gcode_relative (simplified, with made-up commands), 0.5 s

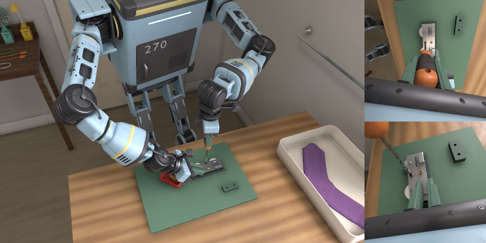R 490 -88 47, 15 75 -65, 98 -20 0, 10. L 471 -49 184, -2 1 -100, 88 -47 -2, 31. Base. Camera 993 -451 942, -61 35 -72, 51 86 -1

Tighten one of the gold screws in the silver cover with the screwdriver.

T1 G91 G1 X0.0 Y0.0 Z0.0 A0.0 B0.0 C0.0 S0.0
T2 G91 G1 X-1.2 Y1.0 Z-0.2 A-0.5 B-0.1 C-24.3 S0.2
